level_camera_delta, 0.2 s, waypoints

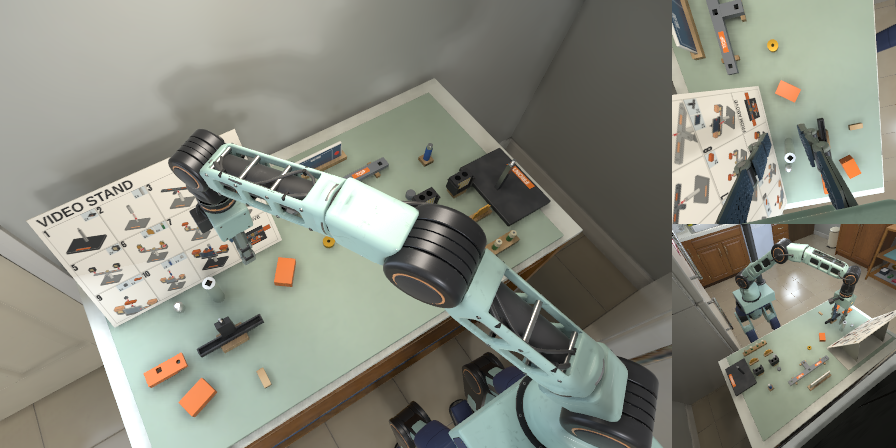R -191 787 374, 0 100 0, 56 0 -83, 48. Base. Camera 987, 0 88 47, 100 0 0

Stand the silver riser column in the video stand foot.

R454525472500500501500 B500500500
